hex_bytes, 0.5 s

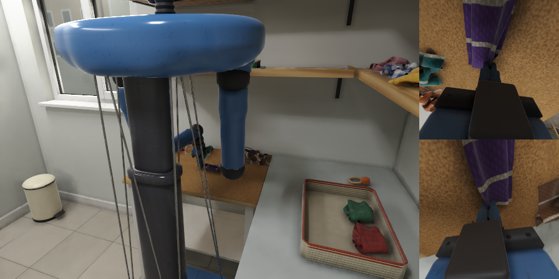R 146 647 1267, 5 98 17, 33 -18 93, 8. L -66 647 1342, 6 98 17, -34 18 -92, 4. Base. Camera 1460, -1 35 94, 100 2 0

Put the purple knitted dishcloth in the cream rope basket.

7FF85B7147567FF7FEEE17FA7AD7128A17EF804EEC800800800
